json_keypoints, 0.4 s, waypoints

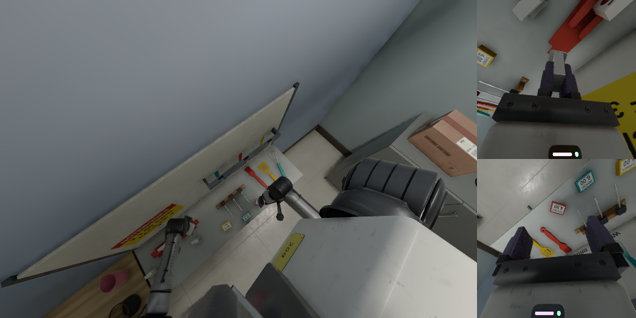R 139 -216 209, -6 22 -97, 57 81 14, 94. L 380 152 111, 0 0 -100, 94 35 0, 14. Base. Camera 197 -42 1036, 24 -27 -93, -75 -66 0
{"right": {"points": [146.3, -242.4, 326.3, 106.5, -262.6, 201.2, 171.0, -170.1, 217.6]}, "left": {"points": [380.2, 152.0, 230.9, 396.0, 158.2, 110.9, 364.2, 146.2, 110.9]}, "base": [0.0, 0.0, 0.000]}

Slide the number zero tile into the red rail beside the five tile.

{"right": {"points": [146.4, -242.7, 326.1, 106.5, -263.0, 201.1, 171.0, -170.4, 217.4]}, "left": {"points": [391.5, 171.0, 181.8, 401.3, 170.0, 61.8, 381.5, 172.7, 61.8]}, "base": [0.0, 0.1, 0.000]}
